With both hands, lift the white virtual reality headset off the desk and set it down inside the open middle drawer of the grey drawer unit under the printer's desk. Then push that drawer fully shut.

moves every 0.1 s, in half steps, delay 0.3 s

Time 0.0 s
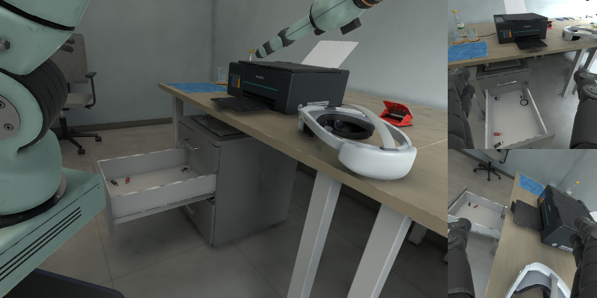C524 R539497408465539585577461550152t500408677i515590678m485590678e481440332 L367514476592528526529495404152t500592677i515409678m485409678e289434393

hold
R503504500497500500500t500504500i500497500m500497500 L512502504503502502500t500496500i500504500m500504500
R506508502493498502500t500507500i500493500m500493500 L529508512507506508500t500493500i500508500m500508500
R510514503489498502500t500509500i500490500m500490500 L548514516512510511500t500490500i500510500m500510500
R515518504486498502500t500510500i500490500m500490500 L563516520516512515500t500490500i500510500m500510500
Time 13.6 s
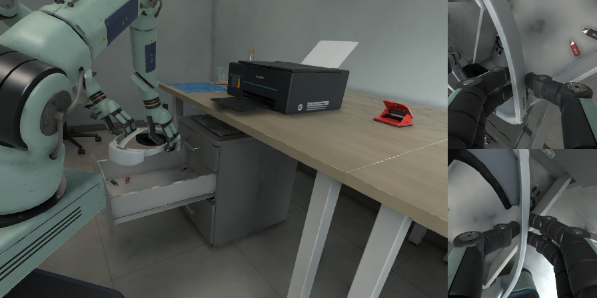C524 R446608496522596516590486459004t500486676i515514678m485512677e445477421 L399608516554584503420550533005t500514675i515489676m485482675e336488453

R499506504 L498508503
hold
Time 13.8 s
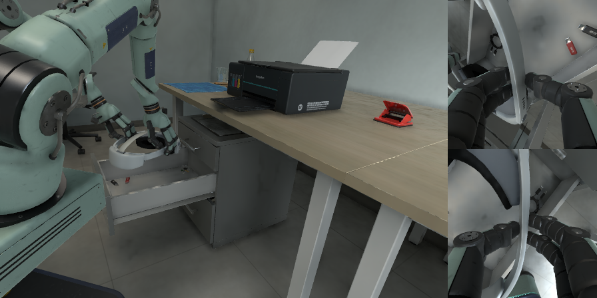C524 R445613498522596516590486459004t500486676i515514678m485512677e444483425 L398613519554584503420550534005t500514675i515489676m485482675e336494455

L500496500500500500500
hold
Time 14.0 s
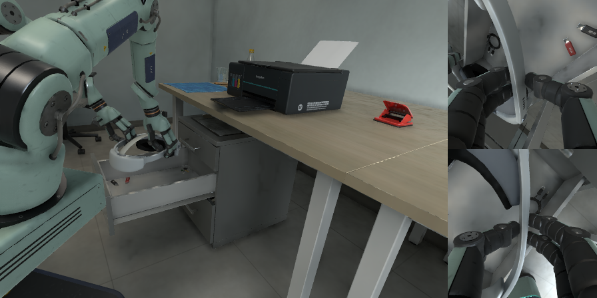C524 R445615499522596516590486459004t500486676i515514678m485512677e443486426 L398615520554584504420550534005t500514675i515489676m485482675e336497456

hold
hold
hold
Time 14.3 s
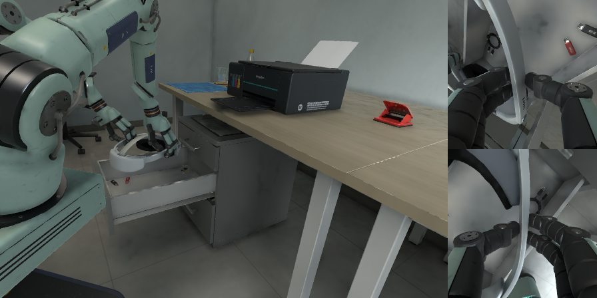C524 R445615499522596516590486459004t500486676i515514678m485512677e443486426 L398615520554584504420550534005t500514675i515489676m485482675e336497456

Ri500481491 L498498499
L498500499
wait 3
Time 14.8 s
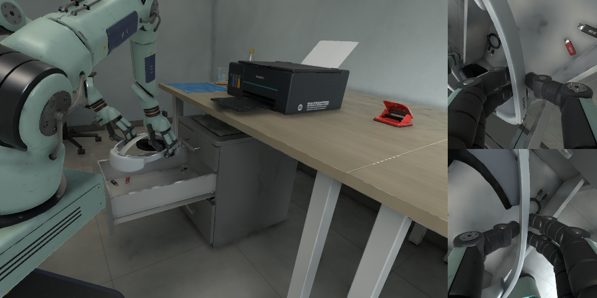C524 R445615499522596516590486459004t500486676i515514678m485512677e443486426 L398615520554584504420550534005t500514675i515489676m485482675e336497456

R503518502 L502516504
R506538505 L505536506
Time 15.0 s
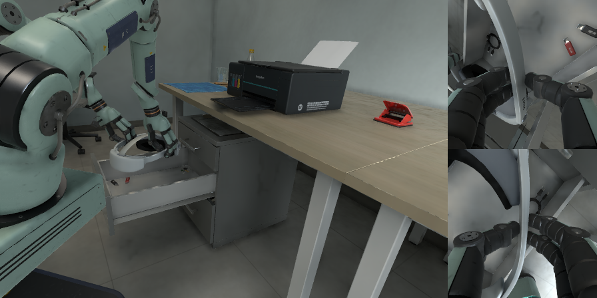C524 R445615499522596516590486459004t500486676i515514678m485512677e443486426 L398615520554584504420550534005t500514675i515489676m485483675e336497456

R511556506 L510556507
R514562508 L513562510
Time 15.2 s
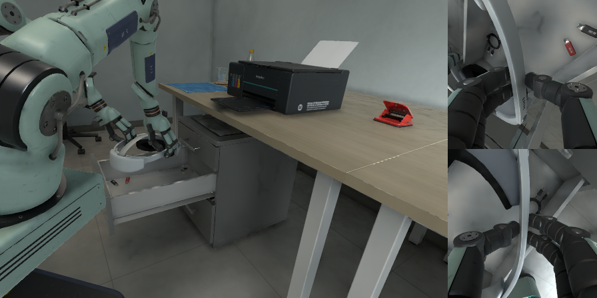C524 R445615499522596517590487459004t500486676i515514678m485512677e443486426 L398616520554584504420550534005t500514675i515489676m485483675e336497456

R518570513 L514570511
R519574515 L518574513
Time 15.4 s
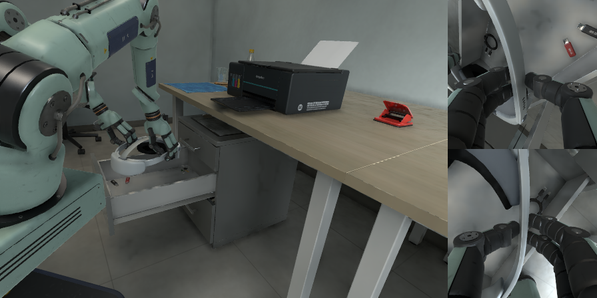C524 R446621500522596516590486459004t500486676i515514678m485512677e443489427 L399621521554584503420550534005t500514675i515489676m485483675e337501457

R516572512 L515572514
R514568511e506566512 L512568511
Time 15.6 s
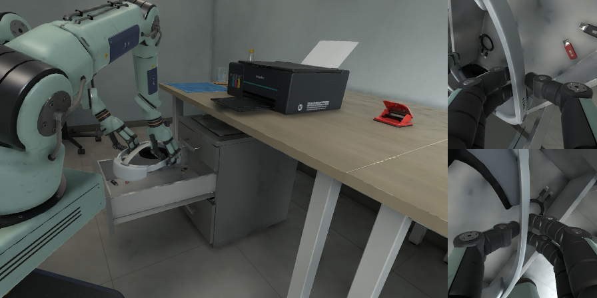C524 R448628501522596516590486459004t500486676i515514678m485512677e443495429 L401628522554584503420550534005t500514675i515489676m485483675e338508458

R510562507 L507560508
R505554504 L503554502
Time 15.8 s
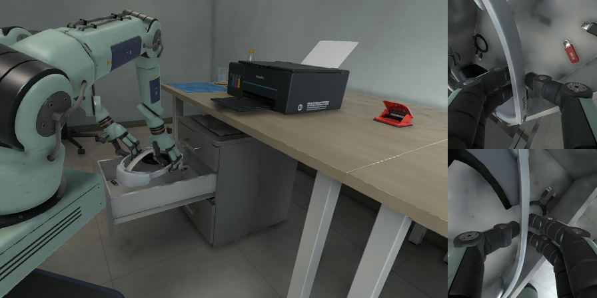C524 R450637503522596516590486459004t500486676i515514678m485512677e443502431 L403637523554584503420550534005t500514675i515489676m485482675e340517459

R502544501 L499544502
R500538500 L499536502
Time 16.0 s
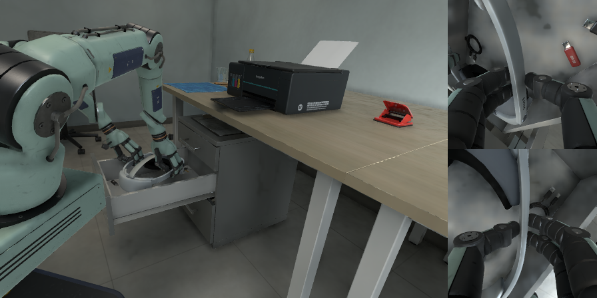C524 R451644504522596516590486459004t500486676i515514678m485512677e444510433 L404644524554584503420550534005t500514675i515489676m485482675e342526459

R501528498 L500528500
R500520500 L500520500
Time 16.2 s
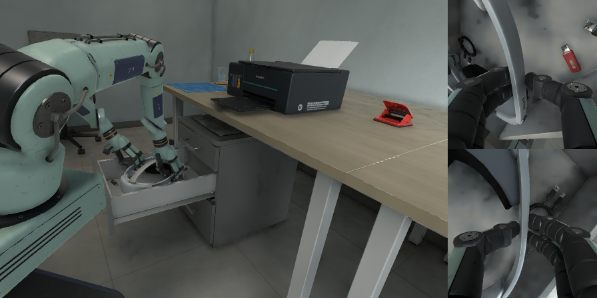C524 R451650504522596516590486459004t500486676i515514678m485512677e444516433 L404650525554584503420550534005t500514675i515489676m485483675e342533459

R500510500 L499510502
R500504500501500498500 Lt500483493i500513494m500512496
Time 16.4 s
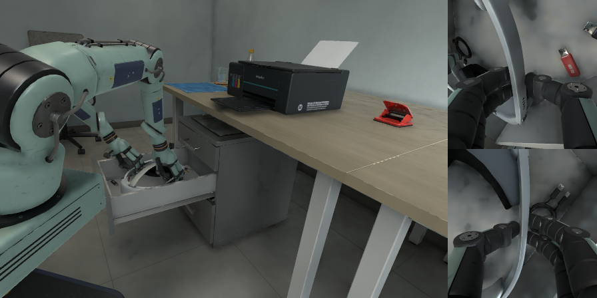C524 R451654504522596516590486459004t500486676i515514678m485512677e443520434 L404654525554584503420550534005t500514675i515489676m485482675e342538458

hold
hold
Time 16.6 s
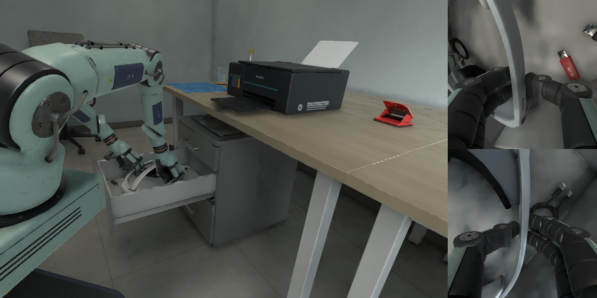C524 R451656504522596517590486459004t500486676i515514678m485512677e443522434 L404656525554584504420550534005t500513675i515489676m485482675e343541458

Rt500515493i500485493m500489495 L501498498t500487495i500511496m500510497
Rt500505498i500495498m500496499 Lt500496498i500504499m500504499
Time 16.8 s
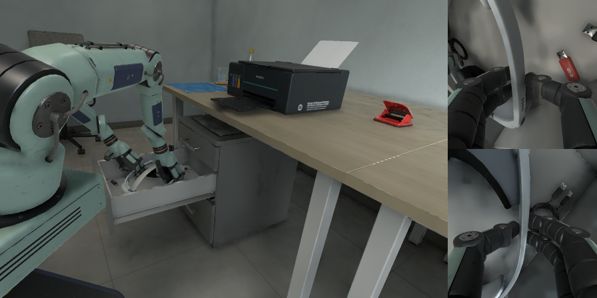C524 R451656504522596517590486459004t500486676i515514678m485512677e443522434 L404656525554584504420550534005t500513675i515489676m485482675e343542457

Rt500499500i500501500m500501500 L500498500t500500499i500500499m500500499
Lt500500499i500500499m500499500
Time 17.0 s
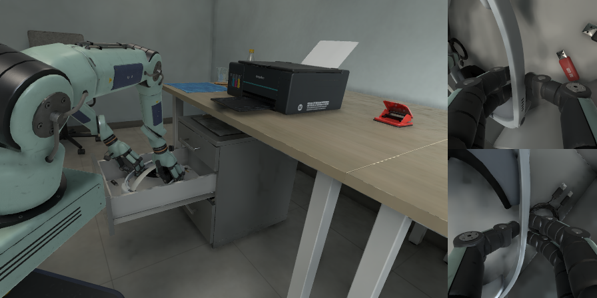C524 R451656504522596517590486459004t500486676i515514678m485512677e442522434 L404656525554584504420550534005t500513675i515489677m485482675e343542458

Lt500500499i500499500
Rt500500499i500501500m500501500 Lt500500499i500499500m500499500
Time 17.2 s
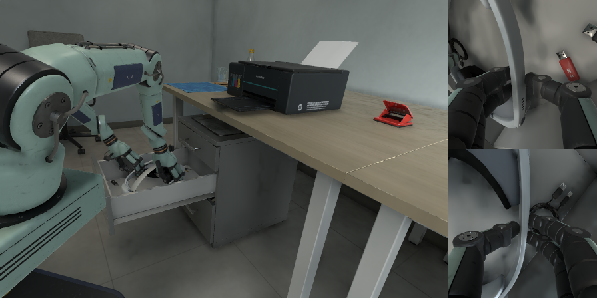C524 R451656504522596517590486459006t500485676i515514678m485513678e442522434 L404656525554584504420550534006t500514675i515488677m485482676e343541458

Rt500498500i500503500m500503500 Lt500502500i500497500m500497500
Rt500493500i500507500m500507500 Lt500509500i500490500m500491500
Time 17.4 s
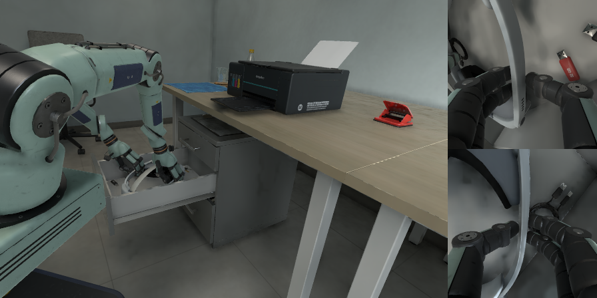C524 R451656504523596517590486459008t500484676i515516678m485514678e442522434 L404656525554584504420550534009t500515675i515487677m485481676e343542457

Rt500489500i500509500m500510500 Lt500512501i500488501m500490502
R500500500499500502500t500491500i500508500m500509500 Lt500510501
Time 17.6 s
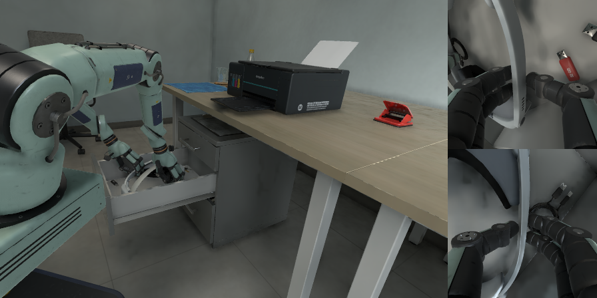C524 R451656504523596517590486459010t500483676i515516678m485514678e442522434 L404656525554584504420550534011t500517675i515487677m485480676e343542457

Rm500506500 Lt500504501
Lm500500501
